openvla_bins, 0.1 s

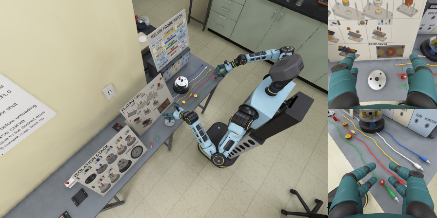R 479 -325 1430, -74 37 56, -11 -89 45, 26, tips 19 -21 131, 19 21 131, -19 21 131, -19 -21 131. L 50 13 1180, -56 -20 80, 69 -65 32, 112, tips 19 66 131, 19 -66 131, -19 -66 131, -19 66 131. Base. Camera 2067, -1 -45 -89

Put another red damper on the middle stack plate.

127 131 132 128 128 128 60 128 128 128 128 128 128 128 128 128 128 128 128 128 128 128 128 128 128 255 128 128 128 128 128 128 128 128 128 128 128 128 128 128 128
